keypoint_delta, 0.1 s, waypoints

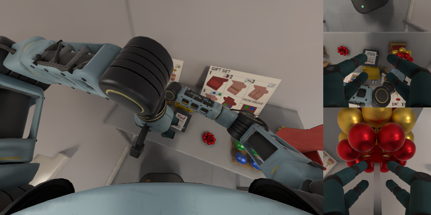R -88 513 383, -62 75 21, -34 -1 -94, 31, tips 19 -23 131, 19 23 131, -19 23 131, -19 -23 131. L -10 301 146, 8 98 19, -93 0 36, 31, tips 18 23 131, 19 -24 131, -19 -24 131, -19 24 131. Base. Head 0 54. Camera 700, 0 81 58, 100 0 0

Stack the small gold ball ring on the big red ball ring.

R554449483503500503500500495t500500500i500501500m500499499r500500500 L501500500496500502504500499i500500500m500500500r500499500 B500500500 E495500
